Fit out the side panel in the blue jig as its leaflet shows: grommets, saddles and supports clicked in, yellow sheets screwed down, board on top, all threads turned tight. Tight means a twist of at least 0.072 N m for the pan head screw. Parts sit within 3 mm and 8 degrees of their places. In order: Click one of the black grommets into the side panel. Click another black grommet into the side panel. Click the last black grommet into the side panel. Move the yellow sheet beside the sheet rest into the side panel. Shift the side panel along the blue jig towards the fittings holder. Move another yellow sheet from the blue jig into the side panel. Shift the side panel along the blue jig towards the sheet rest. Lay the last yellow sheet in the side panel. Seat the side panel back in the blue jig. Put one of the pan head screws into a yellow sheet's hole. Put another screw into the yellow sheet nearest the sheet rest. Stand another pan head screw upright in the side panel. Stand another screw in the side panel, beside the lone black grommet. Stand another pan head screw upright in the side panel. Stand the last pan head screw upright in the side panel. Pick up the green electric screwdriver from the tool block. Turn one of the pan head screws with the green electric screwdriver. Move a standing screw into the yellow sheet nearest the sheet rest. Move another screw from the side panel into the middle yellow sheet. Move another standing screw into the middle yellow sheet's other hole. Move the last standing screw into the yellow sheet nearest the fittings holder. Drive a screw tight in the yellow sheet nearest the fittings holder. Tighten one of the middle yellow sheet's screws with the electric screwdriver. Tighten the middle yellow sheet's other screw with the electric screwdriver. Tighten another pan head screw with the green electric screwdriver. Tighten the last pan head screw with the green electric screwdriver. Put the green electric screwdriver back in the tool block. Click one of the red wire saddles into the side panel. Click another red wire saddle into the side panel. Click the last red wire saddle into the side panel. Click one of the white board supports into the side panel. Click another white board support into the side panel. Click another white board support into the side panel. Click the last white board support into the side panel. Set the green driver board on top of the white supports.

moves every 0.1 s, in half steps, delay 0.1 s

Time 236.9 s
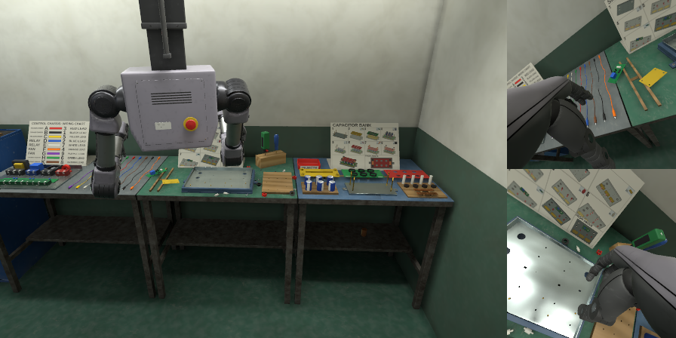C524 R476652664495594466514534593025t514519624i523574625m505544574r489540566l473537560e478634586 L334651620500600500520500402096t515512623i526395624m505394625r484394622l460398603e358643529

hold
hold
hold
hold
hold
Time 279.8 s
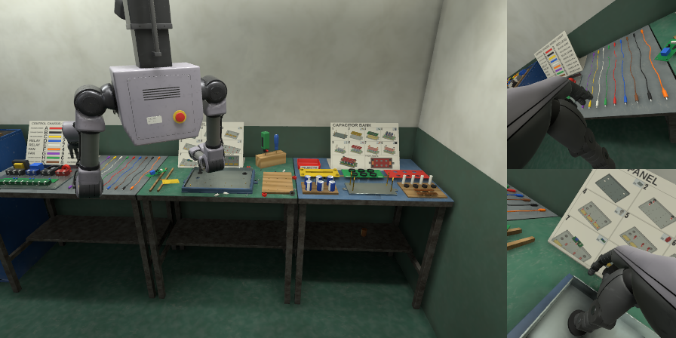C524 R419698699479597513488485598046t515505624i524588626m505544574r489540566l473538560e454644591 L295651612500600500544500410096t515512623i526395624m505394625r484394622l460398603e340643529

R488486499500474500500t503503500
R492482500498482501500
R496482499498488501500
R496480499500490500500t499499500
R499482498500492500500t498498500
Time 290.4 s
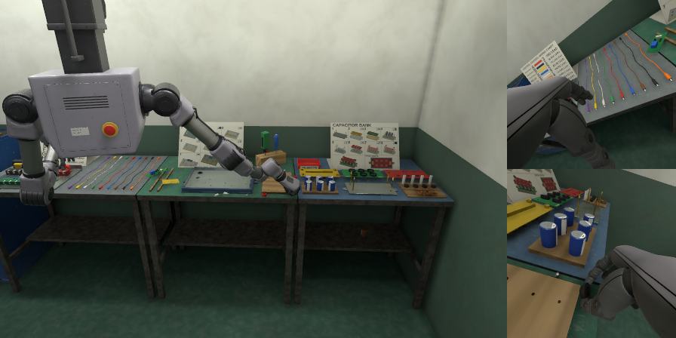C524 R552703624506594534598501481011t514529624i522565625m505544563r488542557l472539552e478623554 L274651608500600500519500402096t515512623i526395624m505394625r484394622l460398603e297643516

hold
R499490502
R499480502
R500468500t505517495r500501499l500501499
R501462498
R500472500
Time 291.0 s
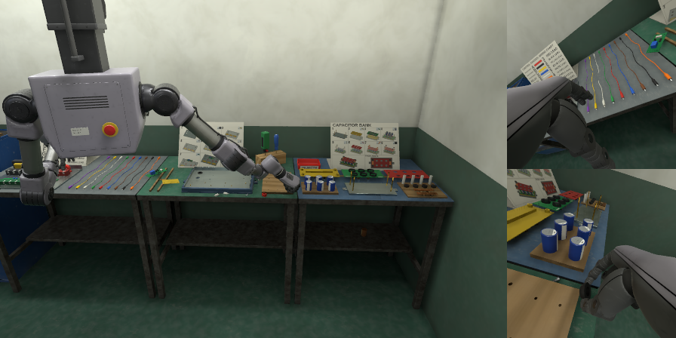C524 R552698624506594534598501481011t515529624i522565625m505545563r488543556l472540551e481622550 L274651608500600500519500402096t515512623i526395624m505394625r484394622l460398603e297643516

hold
hold
R500500500
R496496501498498499500
R463482513494488492500
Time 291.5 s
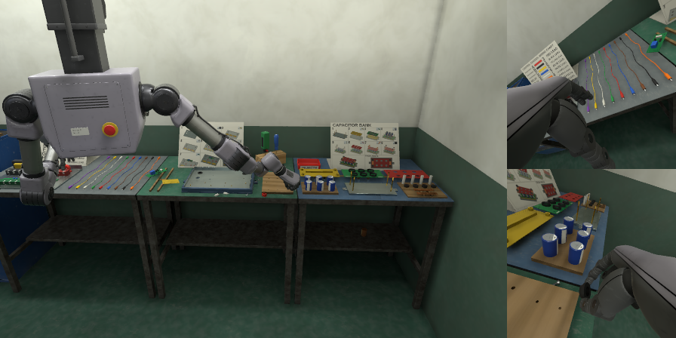C524 R551695624506594534598501481011t515528624i522565625m505545563r488543556l472540551e483620547 L274651608500600500519500402096t515512623i526395624m505394625r484394622l460398603e297643516

R431470525488476484500
R416472530486470484500
R415476532486470484500
R417480532486470482500
R413484533486468482500
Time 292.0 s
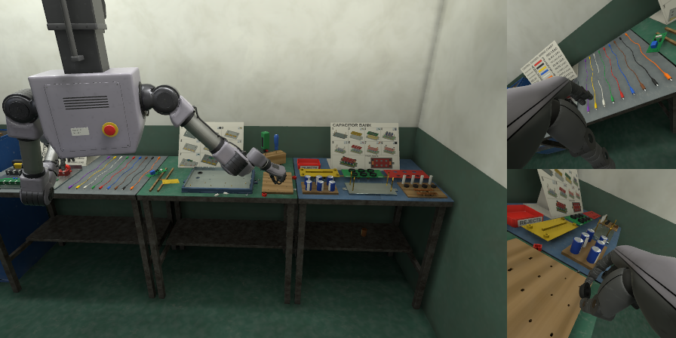C524 R535689630511596526599488502011t515528624i522565625m505545563r488543556l472540551e482623541 L274651608500600500519500402096t515512623i526395624m505394625r484394622l460398603e297643516

R413486533486470482500
R415486532486470484500
R413488533486470484500
R415490532488470482500
R418492530488470482500
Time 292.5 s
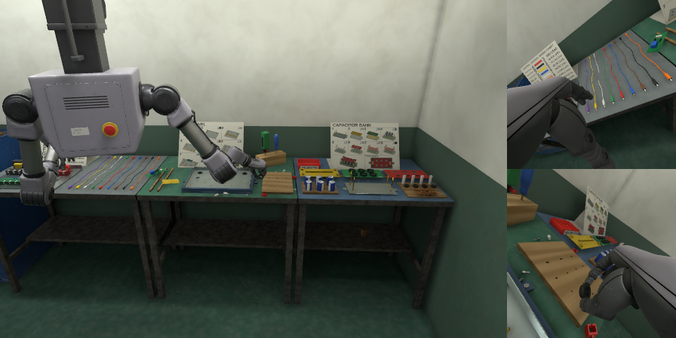C524 R509684639523596517589472536011t515528624i522565625m505545563r488543556l472540551e470632541 L274651608500600500519500402096t515512623i526395624m505394625r484394622l460398603e297643516

R415492532486470482500
R413494531486470482500
R413496531486470484500
R414498529486468484500
R416498530488470482500
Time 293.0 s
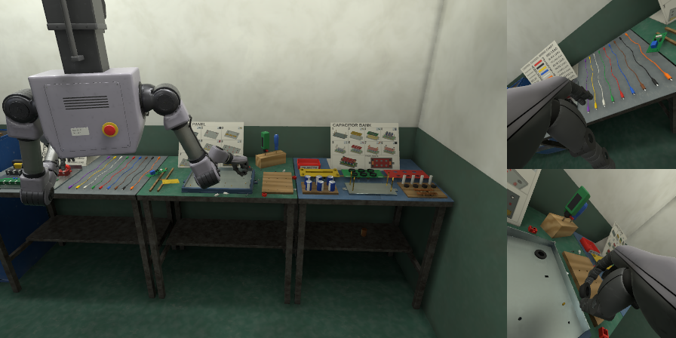C524 R486682648535593512569465563011t515528624i522565625m505545563r488543556l472540551e454639544 L274651608500600500519500402096t515512623i526395624m505394625r484394622l460398603e297643516

R418498530488470482500
R416502530486470484500
R416502530486470484500
R414504529486470482500
R416506530486470482500
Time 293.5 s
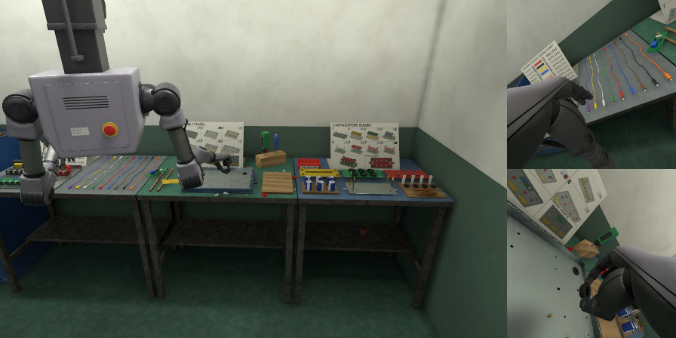C524 R463682656548587512542466584011t515528624i522565625m505545563r488543556l472540551e437643548 L274651608500600500519500402096t515512623i526395624m505394625r484394622l460398603e297643516

R416506528488470484500
R416506528488468484500
R418510528486470484500
R418512530486470482500
R418512530488470482500
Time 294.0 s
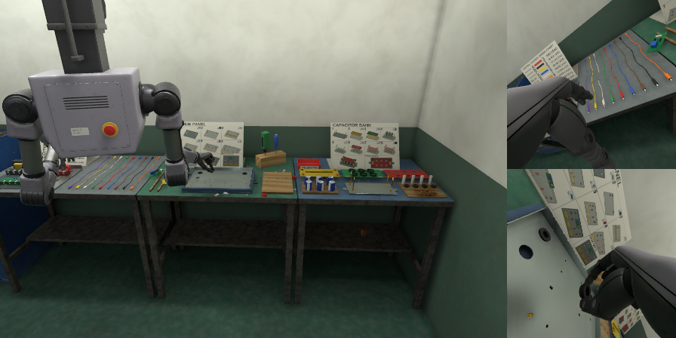C524 R440684664558580516510474596011t515528624i522565625m505545563r488543556l472540551e421642553 L274651608500600500519500402096t515512623i526395624m505394625r484394622l460398603e297643516

R416518528488470484500
R421526525488472484500
R439536521488478489500
R462540513493486494500
R484526504499492498500
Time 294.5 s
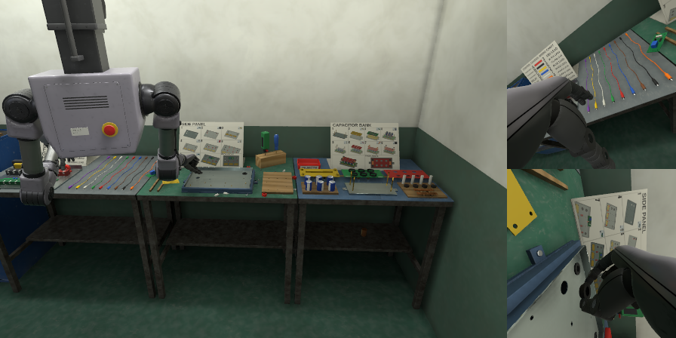C524 R421690671565573522484485598011t515528624i522565625m505545563r488543556l472540551e410638560 L274651608500600500519500402096t515512623i526395624m505394625r484394622l460398603e297643516

R496510501
Rt502517495
R502500501
hold
hold
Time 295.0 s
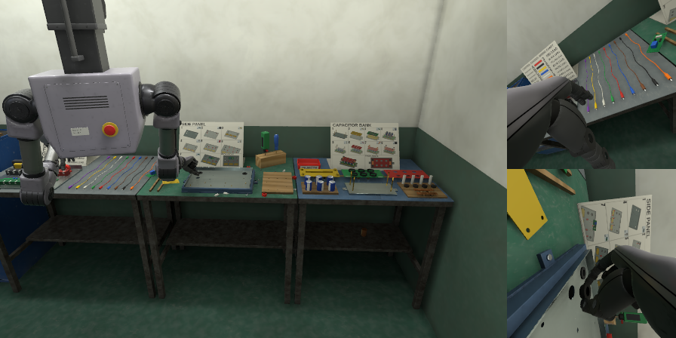C524 R419693672565573524481486597011t514529624i522565625m505545563r488543556l472540551e410638562 L274651608500600500519500402096t515512623i526395624m505394625r484394622l460398603e297643516

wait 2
R502500499
hold
R500500500
Rt505517495
R498506501
R498516499
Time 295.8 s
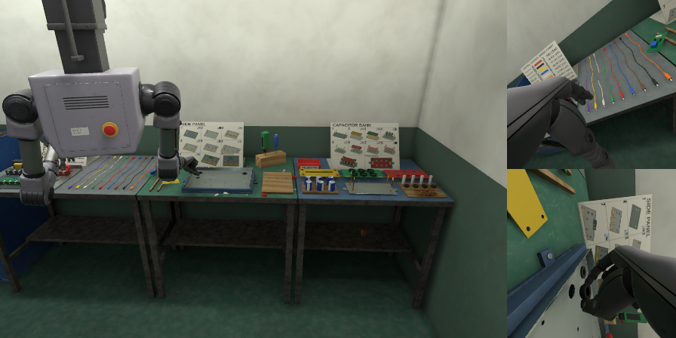C524 R419693672565573524481486597011t514529624i522565625m505545563r488543556l472540551e410638562 L274651608500600500519500402096t515512623i526395624m505394625r484394622l460398603e297643516

R500522500
R499522502
R499516502500500500500t501509498i499492498
Rt499500500i500499500
Rt501499500i500501500
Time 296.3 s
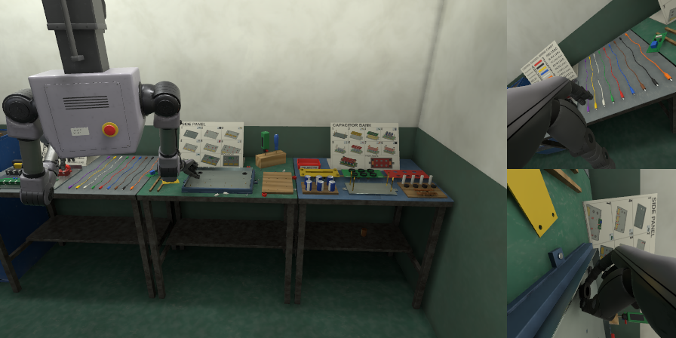C524 R419698672565572523481486597011t515528624i522565625m505545563r488543556l472540551e411637564 L274651608500600500519500402096t515512623i526395624m505394625r484394622l460398603e297643516

Rt501499500
Rt501499500i500501500
Rt501498500
Rt502494500i501504500m500500501
Rt502492500i501506500m500499505r500498505l500499504
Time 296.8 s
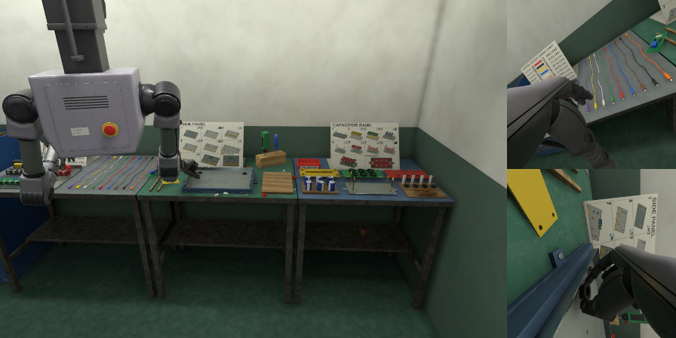C524 R419698672565572523481486597014t514527624i522567626m505545563r488543556l472540551e411637564 L274651608500600500519500402096t515512623i526395624m505394625r484394622l460398603e297643516

Rt502491501i501506500m500500506r500497506l501497505
Rt502492501i500502500m500500506r500498507l501498506
Ri500499500m500500506r500499505l500499505
Rm500499505r500500504
Rt503494500l500500502
